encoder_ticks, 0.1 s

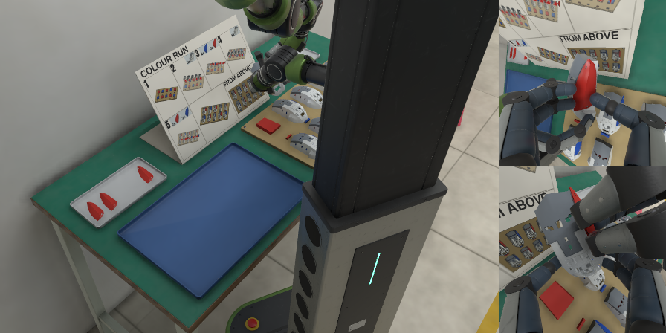R joints -29 -3 86 -10 -44 114, 545 -97 128, 60 -48 -64, -24 -87 43, 54, tips 0 -36 145, 12 35 146, -12 35 146. L joints -42 45 27 -16 -57 159, 577 -103 158, 6 59 -80, 47 -72 -50, 18, tips 0 18 129, 12 -17 130, -12 -17 130. Torso joints 821. Base. Camera -625 463 1050, 66 -27 -70, -38 -92 0
1722,2018,3025,1931,1543,3340,54,0,-36,145,12,35,146,-12,35,146,1569,2558,2352,1869,1403,3863,18,0,18,129,12,-17,130,-12,-17,130,821,0,0,2048

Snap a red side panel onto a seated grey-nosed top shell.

1722,2017,3026,1928,1546,3344,39,0,-7,136,12,11,140,-12,13,140,1564,2560,2349,1860,1403,3868,15,0,17,128,12,-16,130,-12,-16,131,821,0,0,2048
